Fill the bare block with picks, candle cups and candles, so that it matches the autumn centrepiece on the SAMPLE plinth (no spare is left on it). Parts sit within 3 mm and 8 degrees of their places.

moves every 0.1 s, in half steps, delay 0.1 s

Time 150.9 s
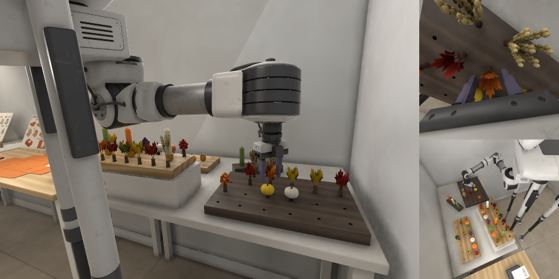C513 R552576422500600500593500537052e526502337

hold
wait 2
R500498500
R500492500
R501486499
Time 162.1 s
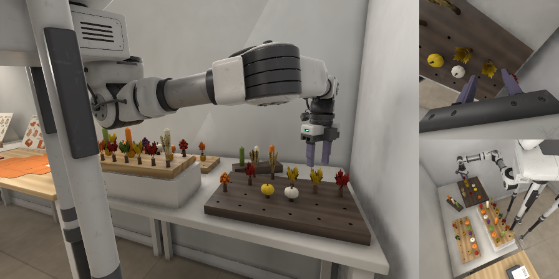C513 R586560408500600500593500537054e527495340

R501552501
R499552501
R499548501
R499536501
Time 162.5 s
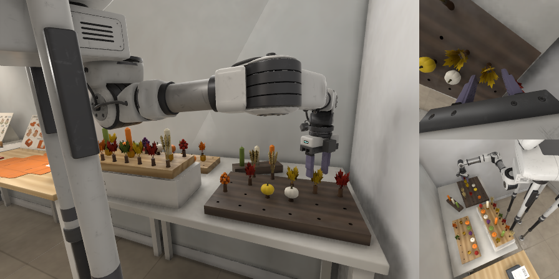C513 R586570408500600500593500537054e528500340

R500524500
R500510500
R500504500
hold
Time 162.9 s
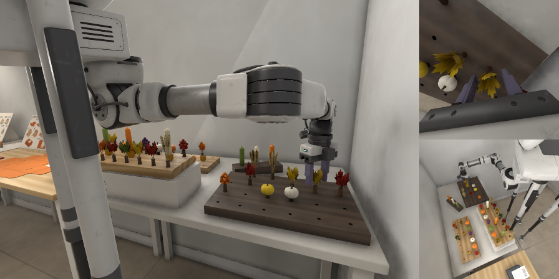C513 R586576409500600500593500537054e528503340

hold
hold
R500500500500500500479
hold
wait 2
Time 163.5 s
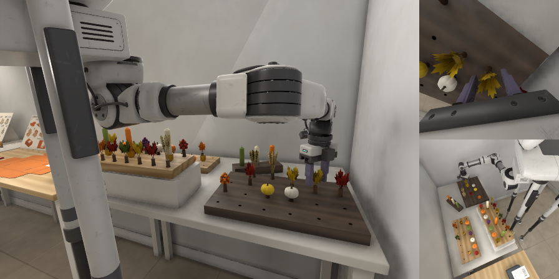C513 R586576409500600500593500537044e528503340

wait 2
R500496500
R500490500
R500484500
R500482500
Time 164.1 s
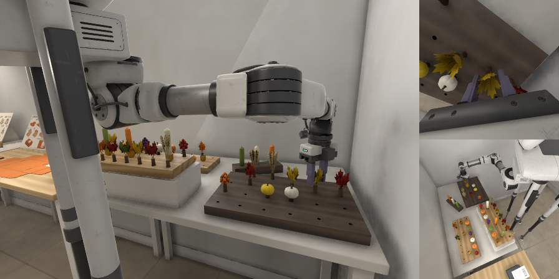C513 R586575409500600500593500537039e528502340

R500480500
R500478500
R500468500
R501456499
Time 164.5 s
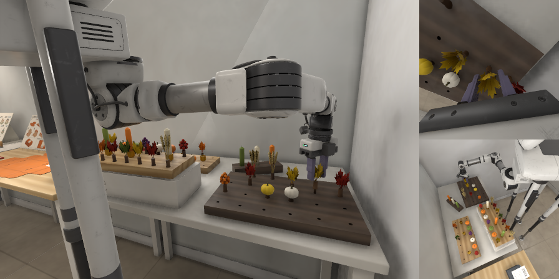C513 R586571409500600500593500537039e528500340

R501438499e496478496
R500422500
R489410506
R469404514
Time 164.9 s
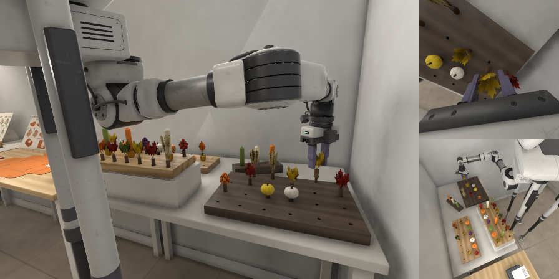C513 R586561409500600500593500537039e527496340

R444416526
R421440538
R406466545
R399486549
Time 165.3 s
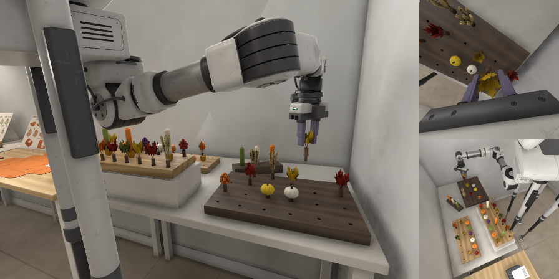C513 R575543414501600500593499537039e524486338

R396498552501500501500
R397508553
R399512555
R400514559
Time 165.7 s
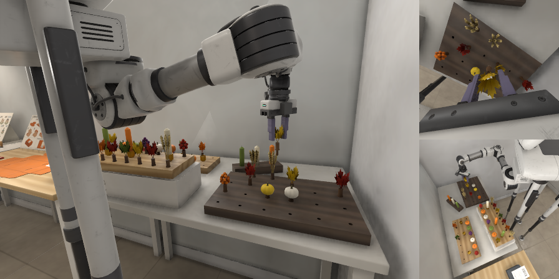C513 R555542424501600500593499537039e524483338

R402514563
R405514566
R409514570
R413514574
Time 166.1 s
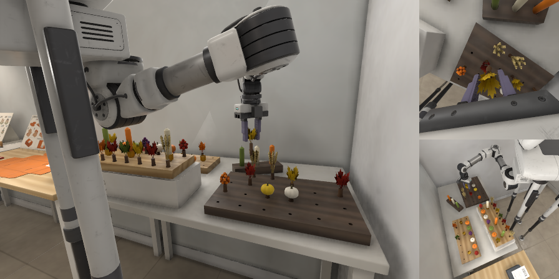C513 R535545436500600500593500537039e527481346

R417514579
R419514583
R423514584
R427516588
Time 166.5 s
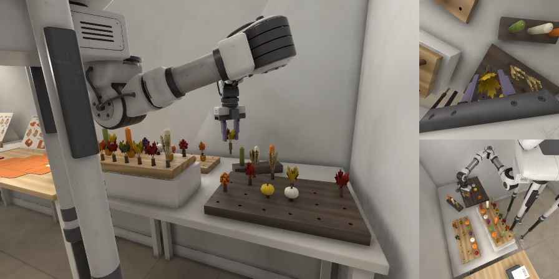C513 R518548452500600500593500537039e531480362

R430518591
R430520591
R432526590500500500500
R433534586
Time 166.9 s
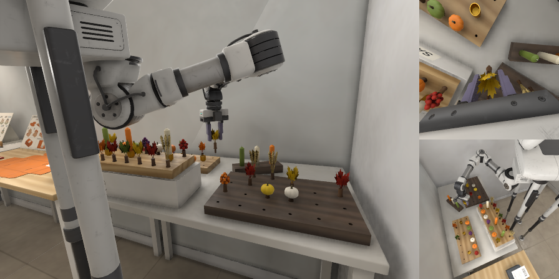C513 R505551467500600500593500537039e533480385

R443546573
R458556554
R478556531
R490546513
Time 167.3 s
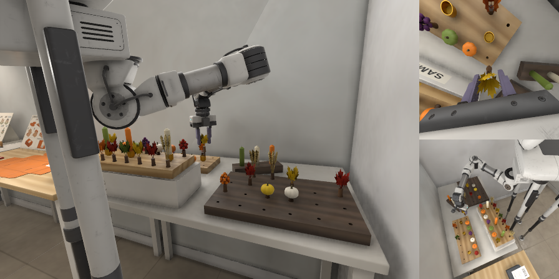C513 R492560485500600500593500537039e531485405

R497530503
R499518499
R500508500
hold
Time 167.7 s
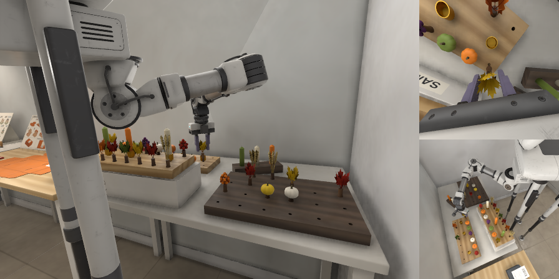C513 R491567487500600500593500537039e531489408

hold
hold
R500502500
R501508499
R501512499
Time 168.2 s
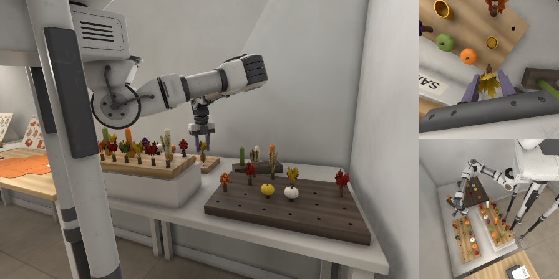C513 R491568487500600500593499537039e531489408

R500512497
R499512499
R500512500
R500514500
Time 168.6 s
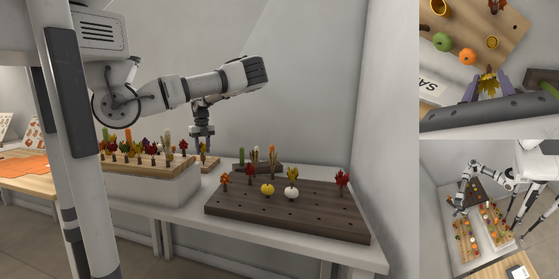C513 R491570486500600500593500537039e531490408

R500512500
R500512500
R500512500
R500512500
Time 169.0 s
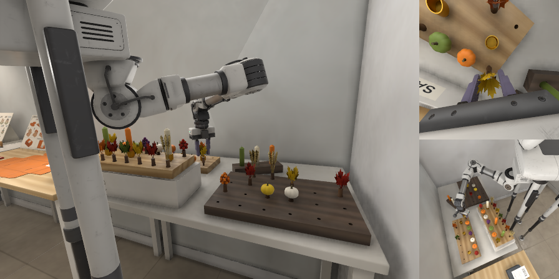C513 R491573486500600500593500537039e531491408

R500512500
R500512500
R500512500
R500512500
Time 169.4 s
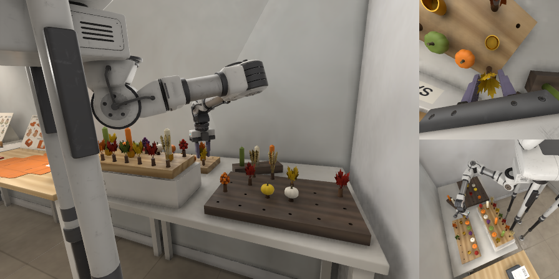C513 R491575486500600500593500537039e531493409

R500508500
hold
hold
R500502500500500500515
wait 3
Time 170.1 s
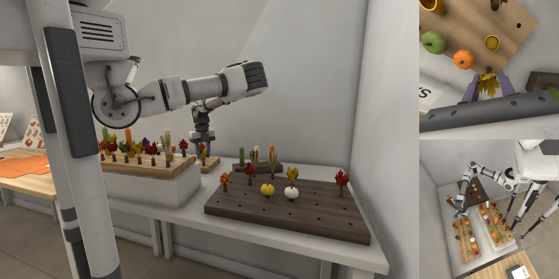C513 R491576486501600500593499537039e531493409

hold
hold
R500494500
R500482500
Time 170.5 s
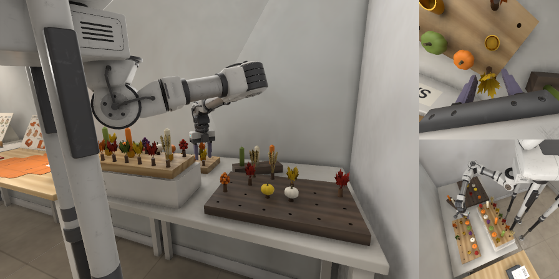C513 R491577486500600500593499537054e531493409

R501462499
R503438494
R508422480
R516418455
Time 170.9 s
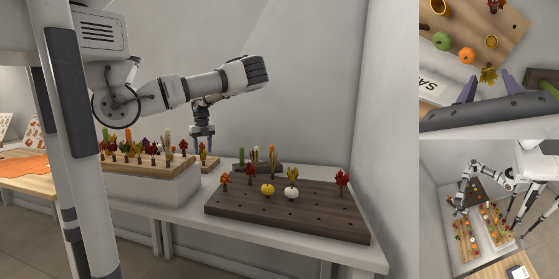C513 R491567485500600501593499537054e531490407

R528428429
R539450412
R550470403
R561480406
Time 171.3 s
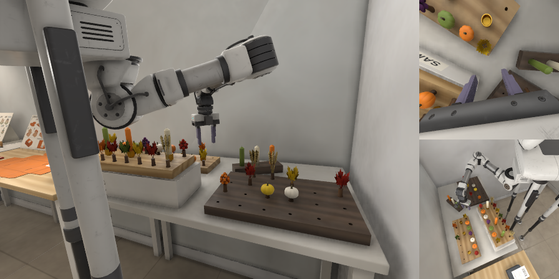C513 R497555471501600501593499537054e533481392

R570480409
R575480414
R580482416500500500500
R583482419
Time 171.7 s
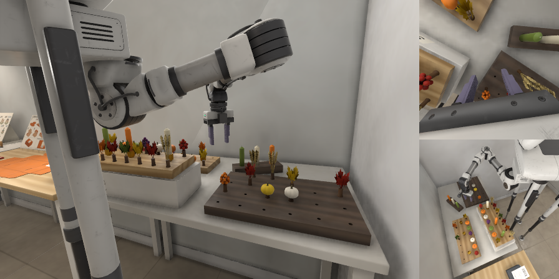C513 R509551454500600500593500537054e532479368

R583484419
R584488420
R578500426
R563518439
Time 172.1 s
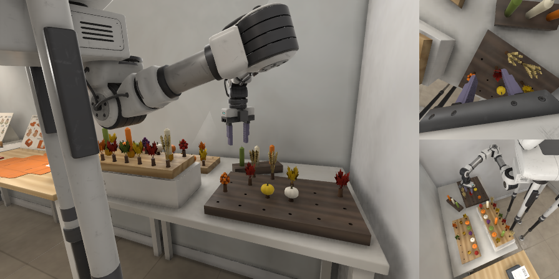C513 R528548436500600501593500537054e527479347

R542530460
R520534480
R506530494
R500520500
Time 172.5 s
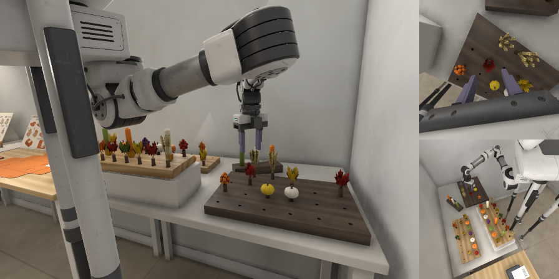C513 R536554429500600500593500537054e524483339

R499510501
hold
hold
hold
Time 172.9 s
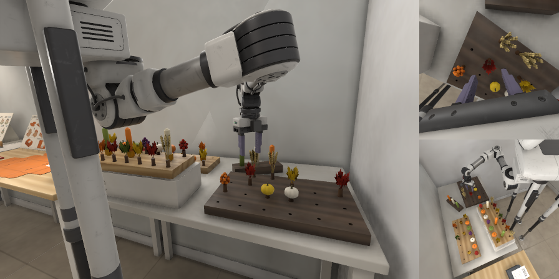C513 R535556429500600500593500537054e525484339

R499518501
R499536501
R499558501e510536504
R499568501
R499570501
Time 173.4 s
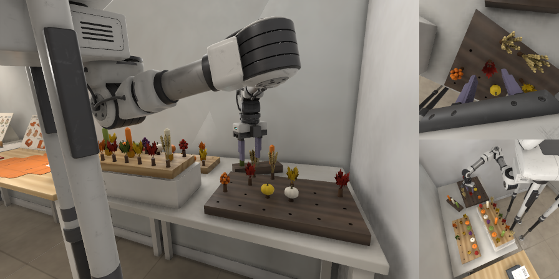C513 R535562429500600500593500537054e526488340

R499562501
R500546500
R500530500
R500514500
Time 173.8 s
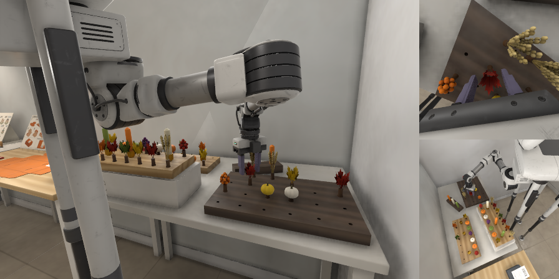C513 R535575429500600500593500537054e528494341

hold
hold
R500500500
hold
R500500500500500500479
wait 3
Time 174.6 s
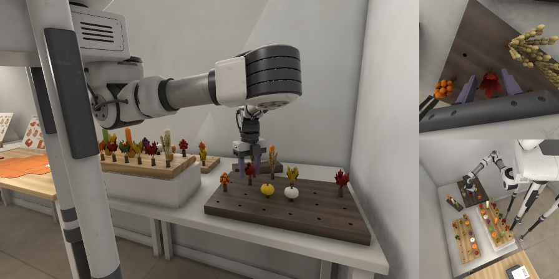C513 R535576429500600500593500537054e528495342

hold
hold
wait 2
R500498500
R500492500
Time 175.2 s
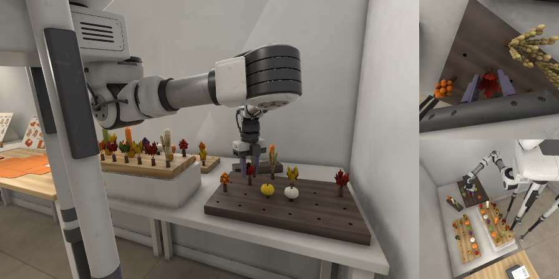C513 R535576429500600500593500537039e528495342

R501486499
R501480499
R500478500
R500476500
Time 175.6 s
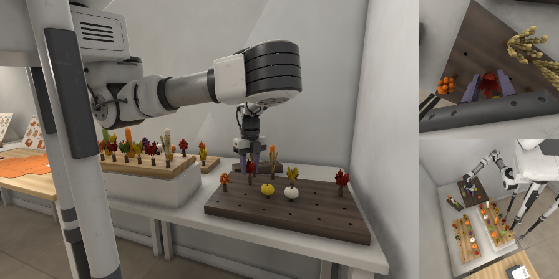C513 R535573429500600500593500537039e527494341

R497468503
R492458506
R475452514
R451454527
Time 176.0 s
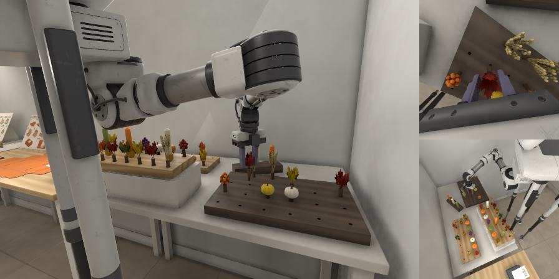C513 R534566430500600500593500537039e527491341

R427462543
R409472553
R402480560
R399484563
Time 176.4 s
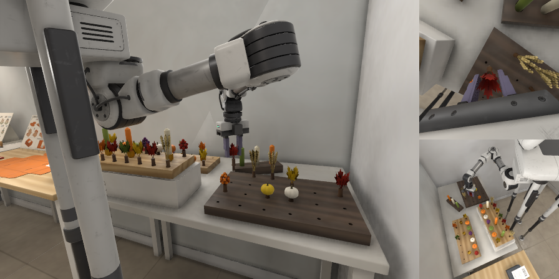C513 R519559439501600500593499537039e529485348

R403486570
R407488575
R413488580
R416488583
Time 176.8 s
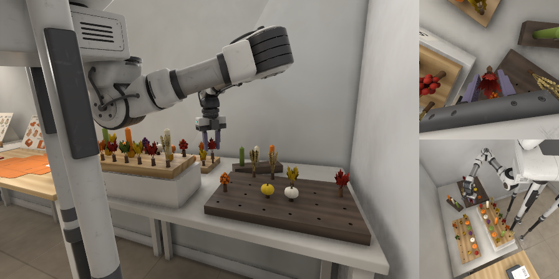C513 R499556453501600500593499537039e533482368

R420488587
R423488590
R426488593
R426488593499500501500
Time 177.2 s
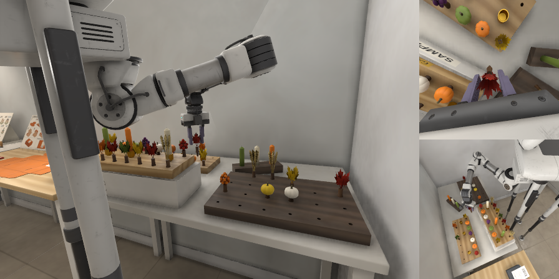C513 R485554469501600500593499537039e532480393

R429490593
R432490595
R433488597
R433488597
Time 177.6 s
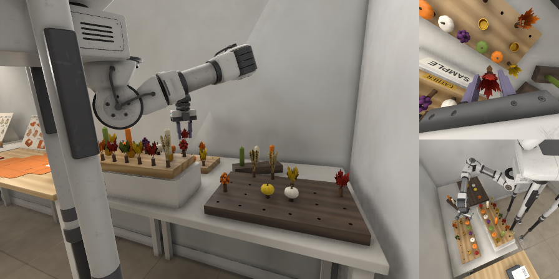C513 R469551490500600499593500537039e525480417

R433490597
R435490598
R436490600501500499500
R436492600
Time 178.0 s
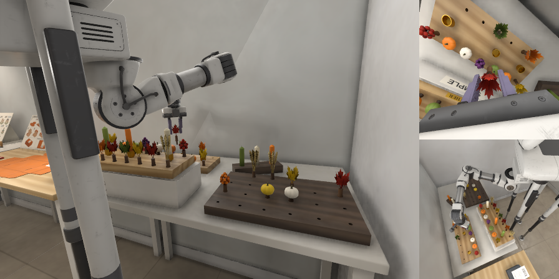C513 R455549510500600500593500537038e512482437

R435498598
R435504598
R437520595
R442540591501500499500
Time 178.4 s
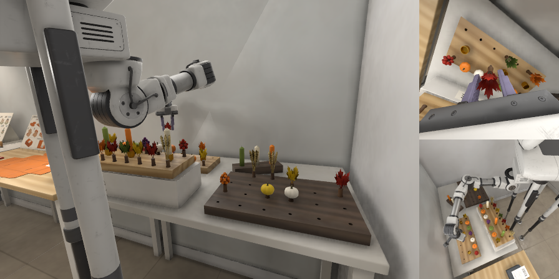C513 R442548530500600500593500537038e495485453

R453558574
R469572548
R488568524
R499554510
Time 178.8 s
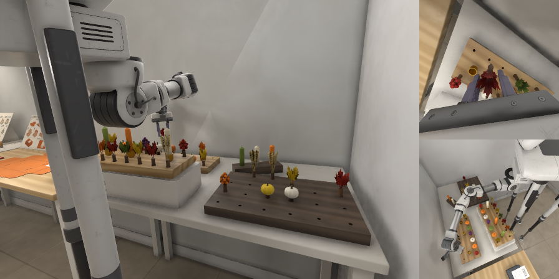C513 R433560543500600500593500537038e477494464

R501532501
R503520500500500500500
hold
R501504501
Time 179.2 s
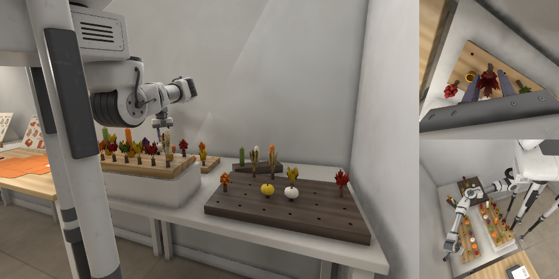C513 R433566544500600500593500537038e476498465

R500502500
hold
hold
hold
R500500497497500503500
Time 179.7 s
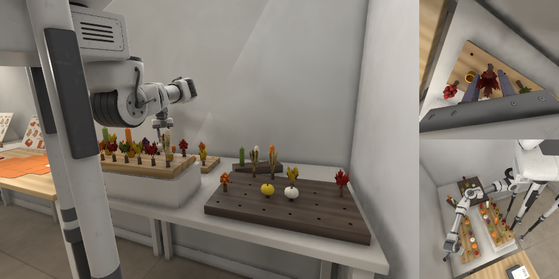C513 R433566544500600500593500537038e476499465

R500498497496500507500
R500498497494500509500
R500500497494500509500
R499500496496500507500
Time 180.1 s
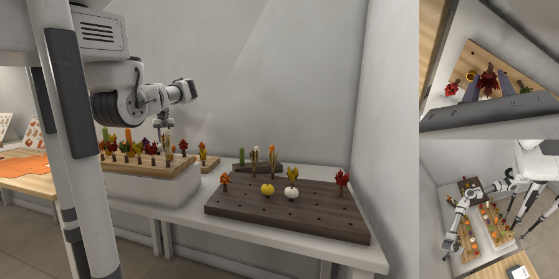C513 R433566543496600497593505537038e477500465

hold
R500500500500500503500
R500500500499500501500
hold
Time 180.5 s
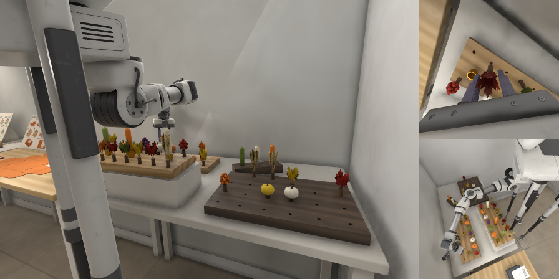C513 R433566543493600496593508537038e477500464

hold
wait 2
R499506499
R499510499
R499514499
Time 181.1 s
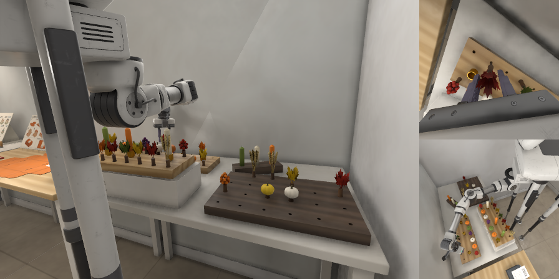C513 R433566543493600496593508537038e477501465

R500512500
R500512500
R500512500
R500514500
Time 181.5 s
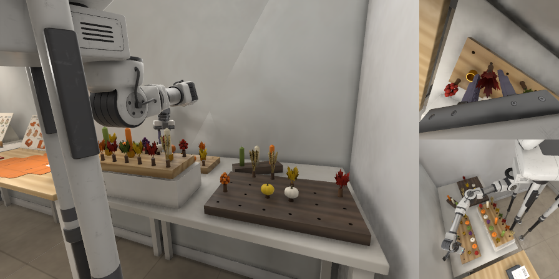C513 R433569543493600496593508537038e477502465

R500514500
R500512500
R500512500
R500512500
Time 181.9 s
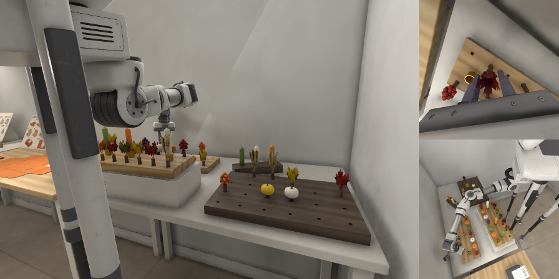C513 R433572543493600496593508537038e477503465

R500512500
R499512499
R499512499
R500510500
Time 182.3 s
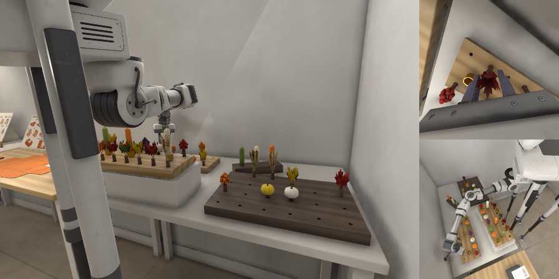C513 R433574543493600496593508537038e477505465

R500506500
hold
hold
R500500500
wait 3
R500500500500500500516
hold
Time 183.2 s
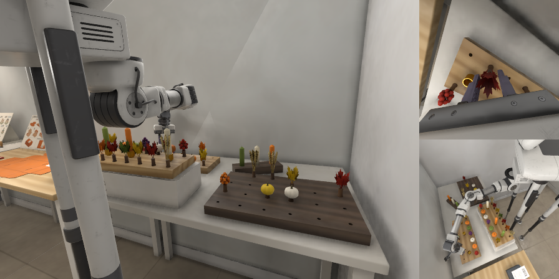C513 R433575543493600496593508537038e476505465

hold
hold
R500498500
R500488500
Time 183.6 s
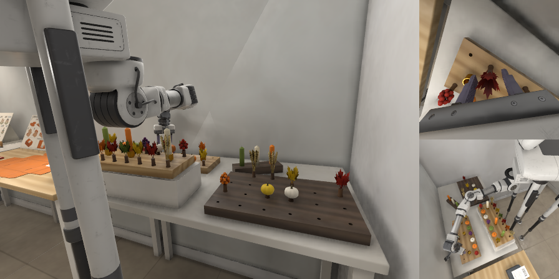C513 R433575543493600496593508537054e476505465

R501470499
R504444499501500499500
R511424491
R528412474
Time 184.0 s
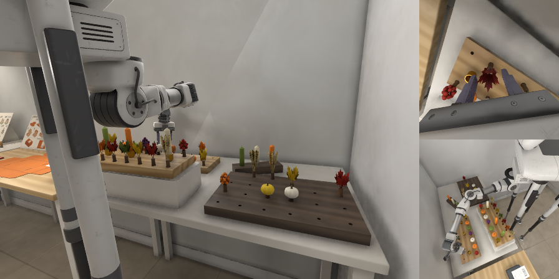C513 R433571542493600496593508537054e477502464

R549414456
R569432438500500500500
R580452427
R587472420500500500500
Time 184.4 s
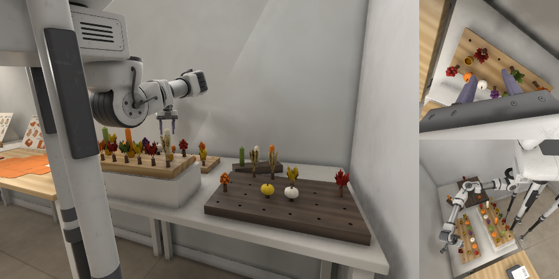C513 R442553534494600497593507537054e490492458

R588484418
R590492417500500500500
R588496416
R588500416500500500500
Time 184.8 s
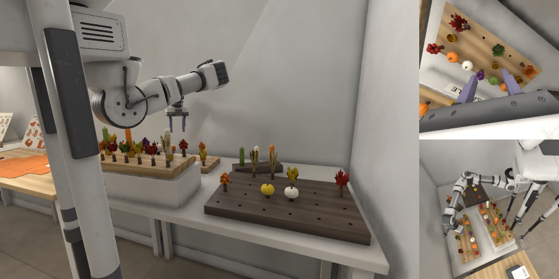C513 R459549518495600497593506537054e509486442

R590500417
R590500417500500497500
R590500417
R587500417
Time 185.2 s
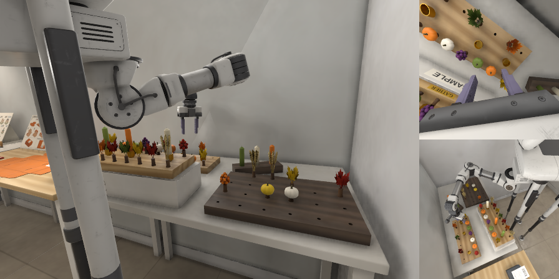C513 R477549501495600498593505537054e523484423

R588500418500500500500
R588500418
R590500417
R588500416
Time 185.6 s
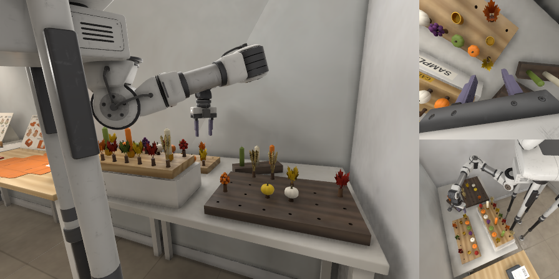C513 R495549485496600498593504537054e531483402

R588500418501500499500
R588500418
R588500418
R588500418499500499500
